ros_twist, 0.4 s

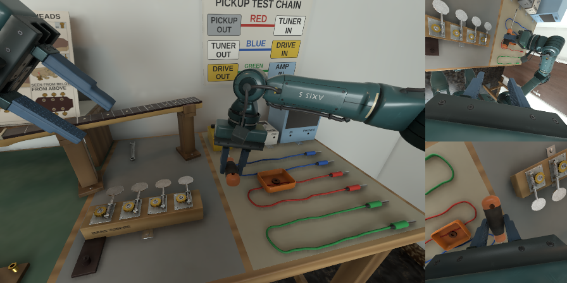R 470 -149 84, 0 15 -99, 21 97 14, 32. L 368 84 285, 0 -66 -75, -1 -75 66, 52. Base. Camera 118 -20 374, 85 -19 -49, -22 -97 0

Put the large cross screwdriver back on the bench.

right_twist: {linear: {x: 0.011, y: -0.019, z: -0.119}, angular: {x: -0.32, y: -0.05, z: 0.65}}
right_gripper: {position: 0.001}
left_twist: {linear: {x: 0.000, y: 0.000, z: 0.000}, angular: {x: 0.00, y: 0.00, z: 0.00}}
left_gripper: {position: 0.052}
cmd_vel: {linear: {x: 0.000, y: 0.000}, angular: {z: 0.000}}
